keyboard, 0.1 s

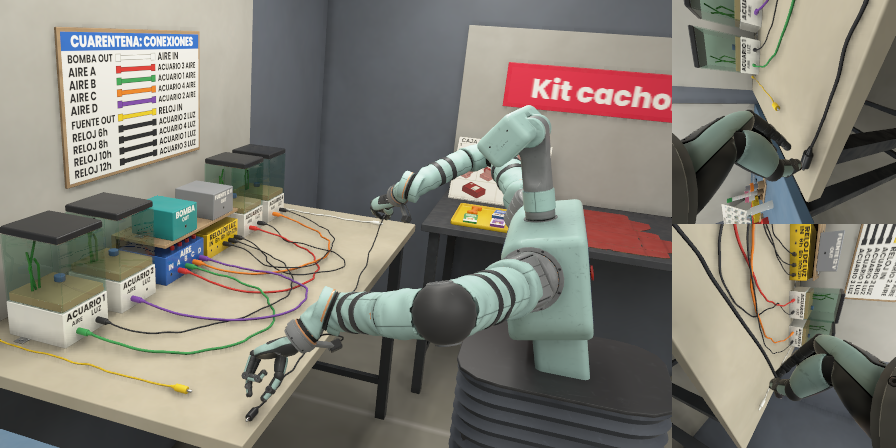R 180 541 1802, 23 71 67, -95 0 32, 0, tips 13 31 104, 13 47 105, 6 37 57. L -101 641 977, -23 82 -52, 92 0 -40, 8, tips 13 -24 104, 13 -54 105, 5 -37 62. Base. Camera 1501, 2 30 95, 100 -7 0

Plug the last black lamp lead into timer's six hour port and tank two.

L> f3 k2 j1
